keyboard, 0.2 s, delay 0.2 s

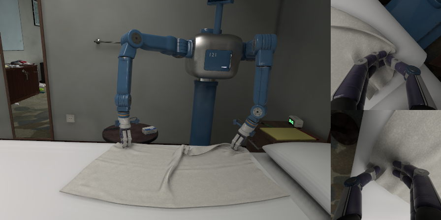R -193 503 1087, 3 100 -5, 46 -6 -88, 26, tips 0 -21 146, 12 23 147, -12 22 147. L 400 497 1093, -33 93 18, 68 10 72, 0, tips 0 10 147, 12 -6 148, -12 -7 148. Camera 1101, 1 27 96, 100 -5 0

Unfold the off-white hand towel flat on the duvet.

R> x17 thumb 0 4 -1 index 0 -2 0 middle 0 -3 -1
